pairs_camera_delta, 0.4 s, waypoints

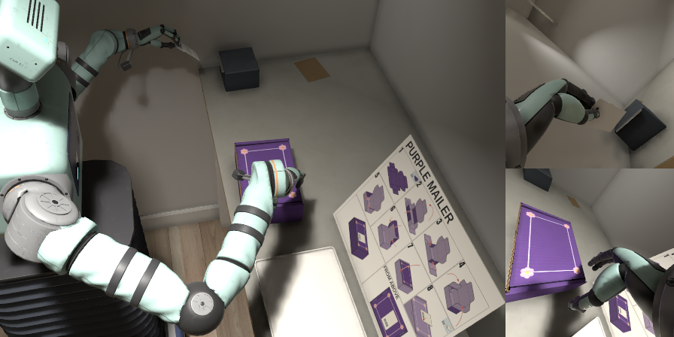R 76 60 1245, -3 59 81, 62 -62 48, 70, tips 12 -2 104, 18 80 105, 3 80 106. L -228 -371 1575, 74 23 63, -61 62 50, 0, tips 13 -35 104, 19 -45 105, 5 -43 105. Base. Camera 1956, 0 -66 -75

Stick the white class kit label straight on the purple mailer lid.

R: position x=-8 y=+1 z=-7 rotation rx=+0.2 ry=+0.2 rz=-0.2 grip=-1 thumb thumb_x=+0 thumb_y=+0 thumb_z=+0 index index_x=+0 index_y=+0 index_z=+0 middle middle_x=+0 middle_y=+0 middle_z=+0 | L: position x=-8 y=+1 z=-8 rotation rx=+0.2 ry=+0.2 rz=-0.2 thumb thumb_x=+1 thumb_y=-11 thumb_z=-5 index index_x=-1 index_y=+4 index_z=-2 middle middle_x=-1 middle_y=+6 middle_z=-4 | base forward=-49 left=-25 turn_left=+0.1
